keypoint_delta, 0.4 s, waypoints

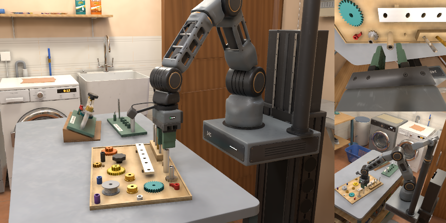R -4 335 970, 0 100 0, -37 0 93, 30. Base. Camera 439, 0 24 97, 100 0 0

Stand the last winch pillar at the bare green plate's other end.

R501533500499499500499500500 B500500500
